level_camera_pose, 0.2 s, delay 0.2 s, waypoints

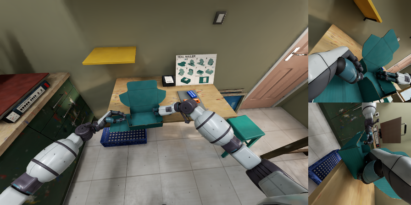R 57 642 505, -18 77 61, -98 -9 -18, 25, tips 23 57 151, 29 107 155, 6 97 154. L -227 631 437, 97 24 9, 9 0 -100, 4, tips 21 -45 153, 29 -70 155, 6 -70 155. Base. Head -4 47. Camera 1488, 0 73 68, 100 0 0
R514660376482577561402491482025t500500500i500500500m500500500 L443658359597524509509500400004t500500500i500500500m500500500 B500500500 E500500

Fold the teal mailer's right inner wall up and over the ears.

R514661377482578561402492482009t500502499i500497500m500495499 L444658359597524509509500400004m500501499
